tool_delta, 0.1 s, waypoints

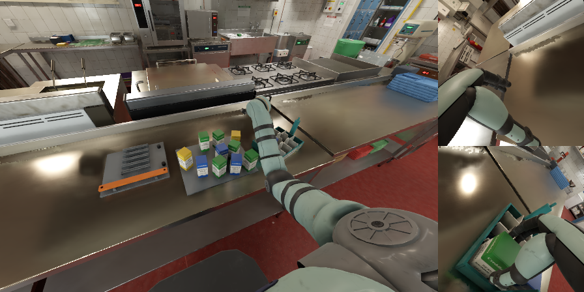R 233 466 566, 1 100 -1, 82 0 57, 56, tips 11 5 104, 18 74 106, 3 73 105. L -612 233 89, 0 100 0, 88 0 -47, 81, tips 13 10 103, 18 -89 104, 3 -90 105. Base. Head -22 41. Camera 568, 2 71 71, 100 -3 0

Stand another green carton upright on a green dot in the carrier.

R503495476500500500493t502504500i500498500m500498500 L500500500500500501500 B500500500 E501500
